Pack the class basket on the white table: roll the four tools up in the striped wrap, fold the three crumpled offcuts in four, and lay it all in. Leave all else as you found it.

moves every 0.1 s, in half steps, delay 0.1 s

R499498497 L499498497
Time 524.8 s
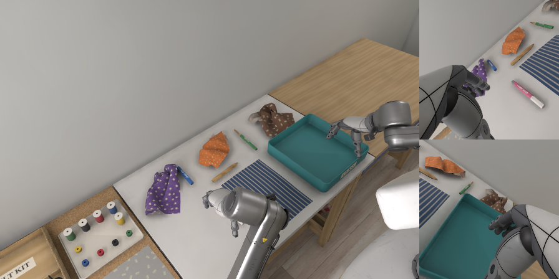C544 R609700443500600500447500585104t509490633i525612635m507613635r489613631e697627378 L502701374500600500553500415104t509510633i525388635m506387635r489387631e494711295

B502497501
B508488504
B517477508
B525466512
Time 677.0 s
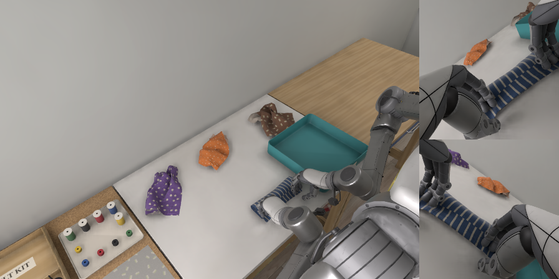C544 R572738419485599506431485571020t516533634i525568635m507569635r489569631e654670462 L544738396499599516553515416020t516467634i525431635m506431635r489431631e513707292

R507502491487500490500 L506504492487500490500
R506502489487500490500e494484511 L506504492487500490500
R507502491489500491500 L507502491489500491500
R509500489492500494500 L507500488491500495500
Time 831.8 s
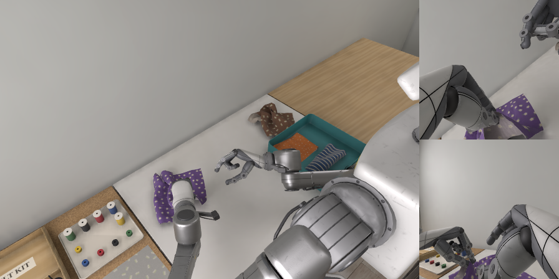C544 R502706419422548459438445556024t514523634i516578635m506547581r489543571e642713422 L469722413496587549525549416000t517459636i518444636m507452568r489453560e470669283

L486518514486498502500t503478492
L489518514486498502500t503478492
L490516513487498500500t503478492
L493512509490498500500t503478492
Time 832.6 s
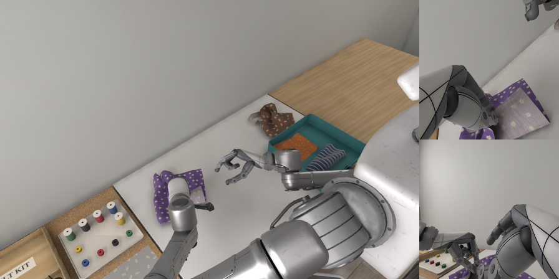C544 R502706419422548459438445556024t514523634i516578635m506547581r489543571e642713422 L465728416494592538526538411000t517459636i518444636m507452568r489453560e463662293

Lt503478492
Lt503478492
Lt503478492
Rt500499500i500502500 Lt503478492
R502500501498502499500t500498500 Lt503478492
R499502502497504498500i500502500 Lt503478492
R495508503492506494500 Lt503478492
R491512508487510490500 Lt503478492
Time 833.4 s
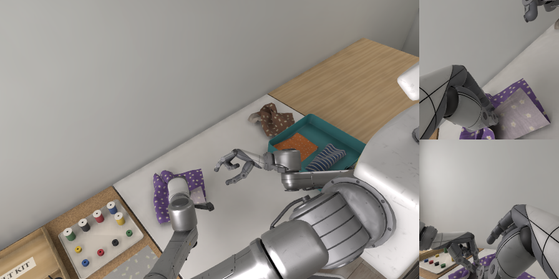C544 R501707419422548460438447558026t514521634i516580635m506547581r489543571e641713421 L465728416494592538526538411000t517459636i518444636m507452568r489453560e462662293

R487516510484512488500 Lt503478492
R484518510483514486500 Lt503478492
R483518512484514485500 Lt503478492
R484518513482516484500 Lt503478492
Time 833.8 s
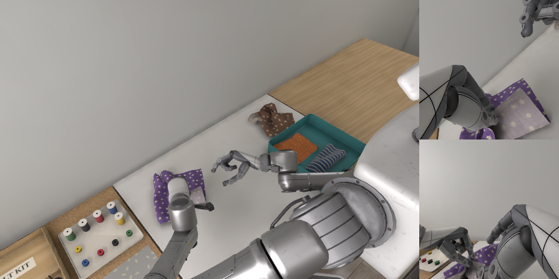C544 R497712422423551461439463570027t514521634i516580635m506547581r489543571e637714418 L465728416494592538526538411000t517459636i518444636m507452568r489453560e462662293

R484520513481516485500 Lt503478492
R483520512481516485500 Lt503478492
R483518512484514485500 Lt503478492
R483518512484514485500 Lt503478492
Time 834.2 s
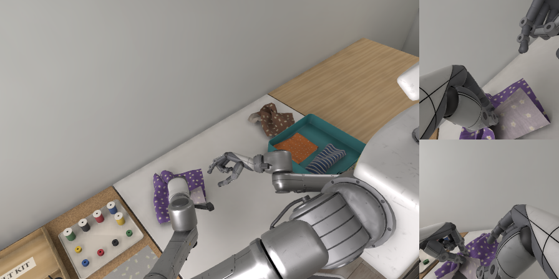C544 R494716425425554462444478580027t514521634i516580635m506547581r489543571e630715415 L465728416494592538526538411000t517459636i518444636m507452568r489453560e462662293

R483518509484512488500 Lt503478492
R482518504489510491500 Lt503478492
R481520498495508493500 Lt503478492
R479520494 Lt503478492
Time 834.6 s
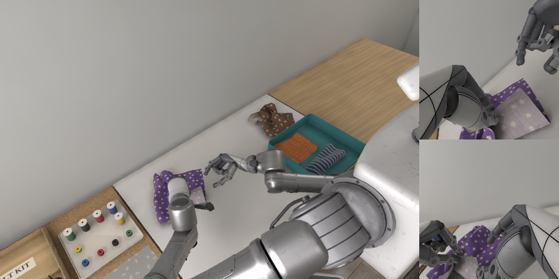C544 R489720426426556463449490585027t514521634i516580635m506547581r489543571e624715411 L465728416494592538526538411000t517459636i518444636m507452568r489453560e462662293

R477520490 Lt503478492
R479520488500500500500t500502500i500498500 Lt503478492
R479520488t500504500i500496500m500500499r500500499 Lt503478492
R480518489t500501500i500499500r500501500e478496493 Lt503478492
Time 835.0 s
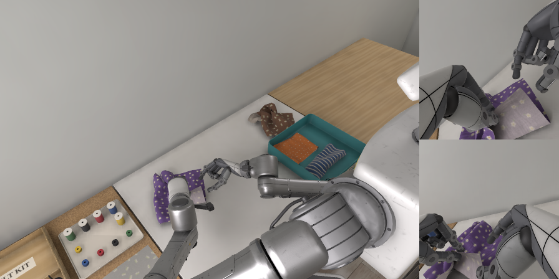C544 R484725424427557463450491586026t514522634i516580635m506547581r489543571e619714407 L465728416494592538526538411000t517459636i518444636m507452568r489453560e462662293

R483514489t500504499i500495499r500500499e481494498 Lt503478492
R486512489t500499500i500501500r500500501e484494500 Lt503478492
R490510490e486496504 Lt503478492
R492508494e488496506 Lt503478492
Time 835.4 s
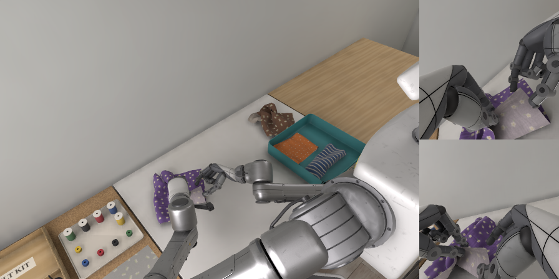C544 R480729421427557463450491586023t514524634i517578635m506547580r489543572e616714407 L465728416494592538526538411000t517459636i518444636m507452568r489453560e463662293

R495504496e490498503 Lt503478492
R498502496e492498501 Lt503478492
Lt503478492
Lt503478492
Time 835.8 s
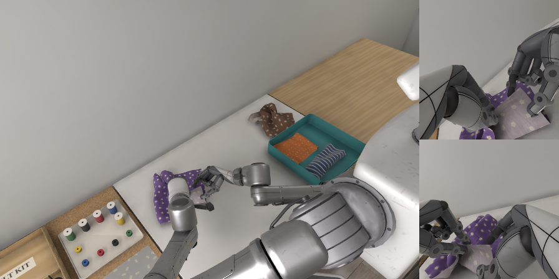C544 R479730421427557463450491586024t514523634i517579635m506547580r489543572e615713407 L465728416494592538526538411000t517459636i518444636m507452568r489453560e463662293

Rt500501500i499499500 Lt503478492
Rt501504500i500495500 Lt503478492
Lt503478492
Rt501504500i500495500 Lt503478492
Rt501503500i500495500 Lt503478492
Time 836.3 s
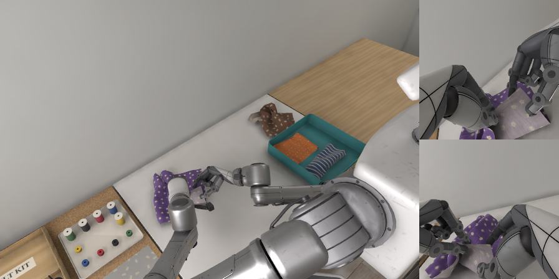C544 R479730421427557463450491586018t515527634i517575636m506547580r489543572e615713407 L465728416494592538526538411000t517459636i518444636m507452568r489453560e463662293

Ri500495500 Lt503478492
Rt501503501i500495500 Lt503478492
Ri500495500 Lt503478492
Rt501504500i500495500 Lt503478492
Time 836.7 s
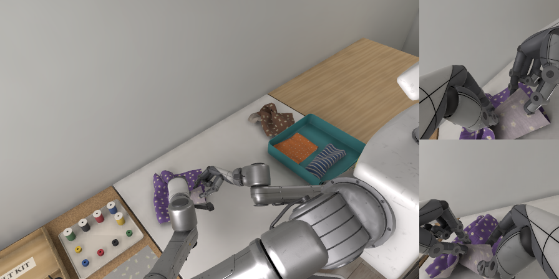C544 R479730421427557463450491586012t515530635i517569636m506547580r489543572e615713407 L465728416494592538526538411000t517459636i518444636m507452568r489453560e463662293

Rt501505500i500494500 Lt503478492
Rt501506500i500494500 Lt503478492
Ri501494500 Lt503478492
Rt501505500i501494500 Lt503478492
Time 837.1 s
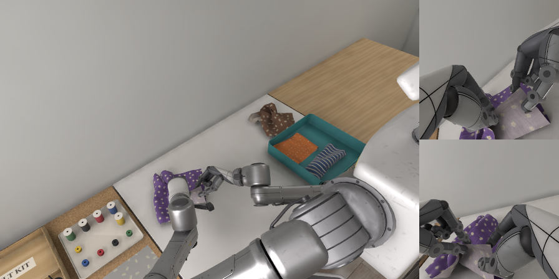C544 R479730421427557463450491586002t516536635i517561636m506547580r489543572e615713407 L465728416494592538526538411000t517459636i518444636m507452568r489453560e463662293

Rt501505500i501494500 Lt503478492
Rt501505500i501495500 Lt503478492
Rt501505500i500496499 Lt503478492
Rt501505500i501495499 Lt503478492
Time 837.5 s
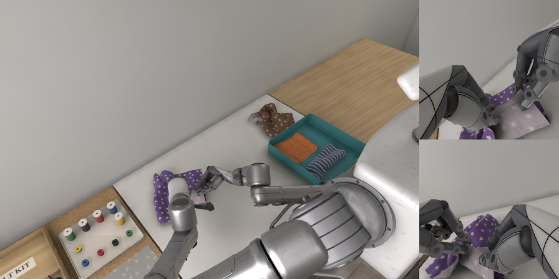C544 R479730421427557463450491586000t517541635i518556636m506547580r489543572e615713407 L465728416494592538526538411000t517459636i518444636m507452568r489453560e463662293

Rt501505500i500495499 Lt503478492
Rt501506500 Lt503478492
Rt501508499 Lt503478492
Rt501510497i501493498r500500499 Lt503478492
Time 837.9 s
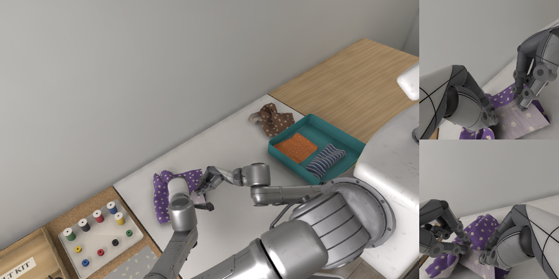C544 R479730421427557463450491586000t517543636i518557636m506547580r489543572e615713407 L465728416494592538526538411000t517459636i518444636m507452568r489453560e463662293

Rt502516494i503485495m500500497r500500497 Lt503478492
Rt503521491i504479491 Lt503478492
Rt502521492m500500497r500500497 Lt503478492
Rt503521492i503480492m500500497r500500497 Lt503478492
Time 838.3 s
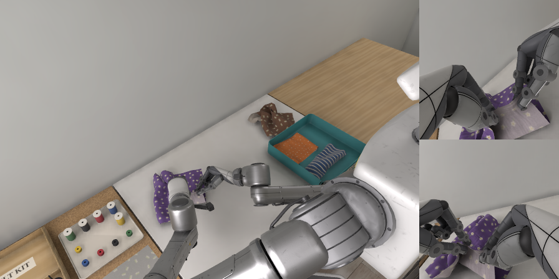C544 R479730421427557463450491586000t517543635i518556636m506547577r489544568e615713407 L465728416494592538526538411000t517459636i518444636m507452568r489453560e463662293

Rt502521492m500500497r500500497 Lt503478492
Rt503521492m500500497r500500497 Lt503478492
Rt503522492m500500497r500501497 Lt503478492
Rt503523492m500500497r500501497 Lt503478492
R502498501t503523492m500500497r500501497 Lt503478492
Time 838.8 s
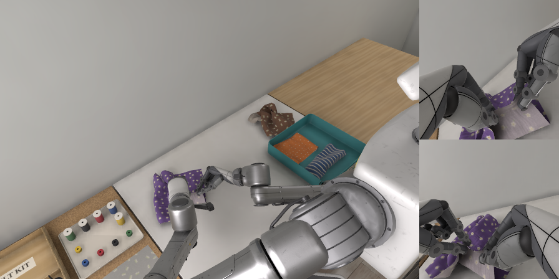C544 R479730421427557463450491586000t517542636i518555635m506547572r489544564e615713407 L465728416494592538526538411000t517459636i518444636m507452568r489453560e463662293

R499498502t503523492i504481492m501500497r500501497 Lt503478492
Rt503523492m501500497 Lt503478492
Rt503523492m500501498r500501498 Lt503478492
Rt503522492m500501498r500501499 Lt503478492
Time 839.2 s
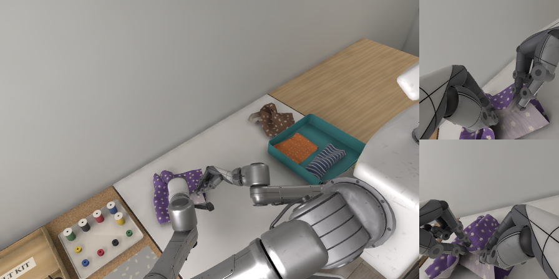C544 R478730421427557463450491586000t517543636i518555636m507548568r489546560e615713407 L465728416494592538526538411000t517459636i518444636m507452568r489453560e463662293

Rt503522492 Lt503478492
Rt503522492 Lt502481493i503516494m500500501r500501501
Rt503522492 Lt500494497i500502498m500501505r500502504
Rt503522492 Lt498509499i498487500m500499508r500501506
Rt503522492 Lt498514499i497478501m500501510r500503508
Rt503522492 Lt498515499i498475500m500501508r500502507
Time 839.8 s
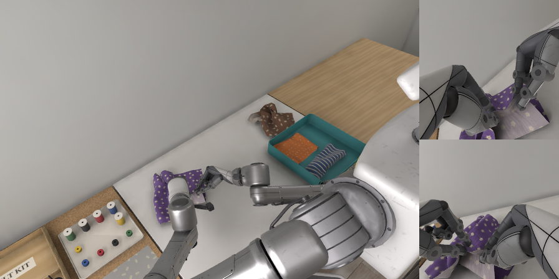C544 R478730421427557463450491586000t517543636i518555636m507548567r489546560e615713407 L465728416494592538526538411005t516465634i517435636m507452576r489455566e463662293

Rt503522492 Lt498509500i499489499m500500502r500501505
Rt503522492 Li500499499m500500502
Rt503522492 Lr500500501
Rt503522492 Li500502500
Rt503522492 Lt500499500
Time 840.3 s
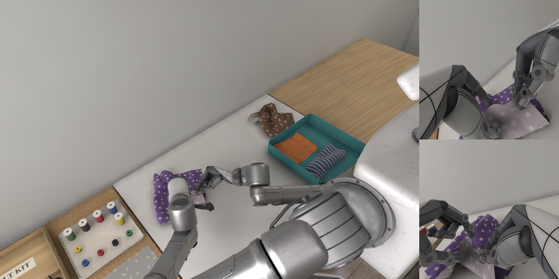C544 R478730421427557463450491586000t517543636i518555636m507548567r489546560e615713407 L465728416494592538526538411018t515473634i516425636m507453580r489457571e463662293

Rt503522492
Rt503522492
Rt503522492
Rt503522492
Rt503522492 L503496500
Rt503522492 L501490498498500499500
Rt503522492 L499482494
Rt503522492 L499474492500502497500
Rt503522492 L500470490498502496500
